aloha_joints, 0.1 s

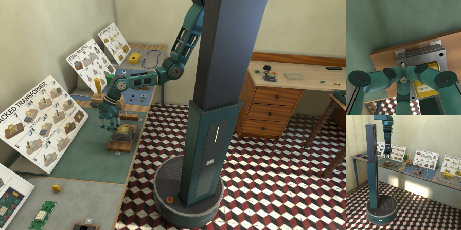R joints -92 18 73 11 -53 162, 51 472 898, 0 0 -100, 27 -96 0, 0, tips 0 -9 151, 8 5 151, -6 4 151. Torso joints 835. Base. Camera -741 539 1573, 71 -36 -61, -42 -91 4
[-1.599, 0.321, 1.277, 0.191, -0.920, 2.835, 0.00, 0.000, -0.009, 0.151, 0.008, 0.005, 0.151, -0.006, 0.004, 0.151, 0.835, 0.000, 0.000, 0.000]

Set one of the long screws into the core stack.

[-1.599, 0.322, 1.259, 0.194, -0.903, 2.830, 0.00, 0.000, -0.004, 0.149, 0.002, 0.001, 0.148, -0.001, 0.000, 0.148, 0.835, 0.000, 0.000, 0.000]
